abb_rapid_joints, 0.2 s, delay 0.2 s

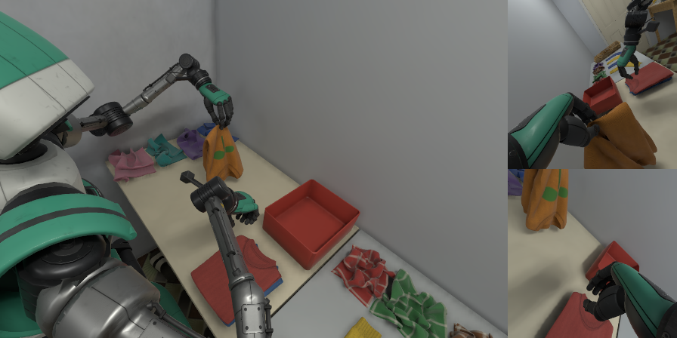R joints 80 73 -78 144 50 -74 65, 402 -161 147, 0 0 -100, 99 16 0, 15, tips 15 32 124, 21 62 125, 4 62 125, -12 63 122, -28 64 109. L joints 69 35 -31 88 95 -88 -37, 544 113 285, 4 -24 -97, -19 95 -24, 0, tips 17 -43 123, 22 -58 126, 4 -57 126, -12 -51 121, -28 -53 109. Torso joints 229. Base. Camera 110 -499 707, 55 54 -63, 74 -67 8
T_ROB_R: MoveAbsJ [80.3,72.8,-77.5,143.5,50.1,-73.9,65.2], vmax, fine, tool0;
T_ROB_R: g_MoveTo 15.3;
T_ROB_R: Set_thumb [15.0,31.8,124.2];
T_ROB_R: Set_index [20.9,62.3,125.3];
T_ROB_R: Set_middle [4.0,61.9,125.0];
T_ROB_R: Set_ring [-12.4,63.0,122.0];
T_ROB_R: Set_little [-27.5,64.1,109.3];
T_ROB_L: MoveAbsJ [69.1,34.8,-30.9,87.6,94.7,-88.0,-37.5], vmax, fine, tool0;
T_ROB_L: g_MoveTo 0.0;
T_ROB_L: Set_thumb [16.5,-42.8,122.8];
T_ROB_L: Set_index [21.8,-58.1,126.1];
T_ROB_L: Set_middle [3.6,-57.0,125.6];
T_ROB_L: Set_ring [-12.5,-50.8,121.5];
T_ROB_L: Set_little [-27.6,-52.7,109.5];
Set_torso [229.0];
Set_base [0.0,0.0,0.0];

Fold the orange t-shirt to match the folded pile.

T_ROB_R: g_MoveTo 15.4;
T_ROB_R: Set_thumb [15.0,31.6,124.3];
T_ROB_R: Set_index [20.9,62.4,125.3];
T_ROB_R: Set_middle [4.0,62.0,125.0];
T_ROB_R: Set_ring [-12.3,63.0,122.0];
T_ROB_R: Set_little [-27.5,64.3,109.3];
T_ROB_L: MoveAbsJ [68.3,34.6,-31.5,89.5,87.5,-80.1,-28.7], vmax, fine, tool0;
T_ROB_L: g_MoveTo 0.6;
T_ROB_L: Set_thumb [17.7,-57.0,116.7];
T_ROB_L: Set_index [20.4,-44.5,120.9];
T_ROB_L: Set_middle [4.1,-51.3,123.2];
T_ROB_L: Set_ring [-12.5,-50.7,121.5];
T_ROB_L: Set_little [-27.5,-52.6,109.5];
Set_base [0.0,-0.2,0.0];
